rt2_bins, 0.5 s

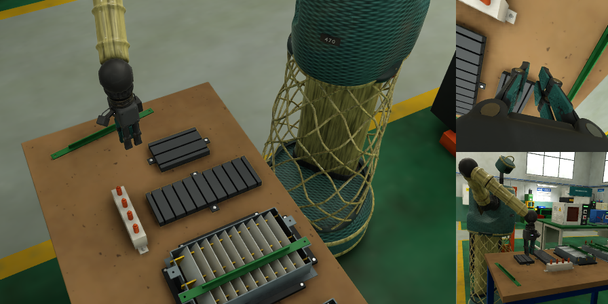R 672 -405 110, 0 1 -100, -48 -88 -1, 21. Base. Camera 1397 291 1166, -58 -30 -76, -46 89 0

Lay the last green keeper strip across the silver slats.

0 94 42 122 128 129 133 203 128 128 128
